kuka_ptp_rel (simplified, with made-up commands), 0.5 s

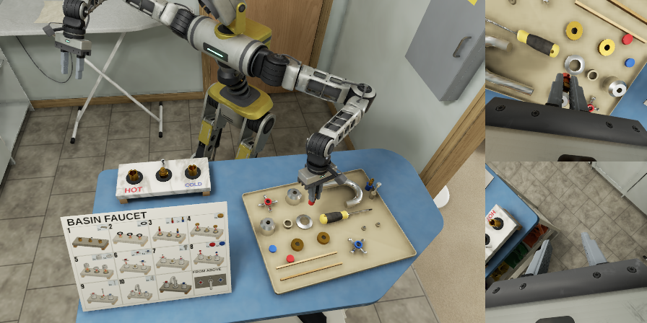R joints 138 65 -124 103 -79 70 21, 498 -318 297, 46 12 -88, 24 -97 0, 52. L joints 102 113 -99 113 -104 89 67, 258 560 127, 7 18 -98, 92 -40 -1, 12. Torso joints 436. Base. Camera 922 748 1040, -52 -38 -76, -63 77 5

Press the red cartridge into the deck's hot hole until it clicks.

R: PTP_REL {A1 0.10, A2 -0.06, A3 0.06, A4 -0.11, A5 0.12, A6 0.15, A7 -0.06}
L: PTP_REL {A1 0.49, A2 -15.38, A3 -1.53, A4 8.23, A5 2.04, A6 3.00, A7 22.19}
L: GRIP(1.9)
SET_torso({t1 -1.2})
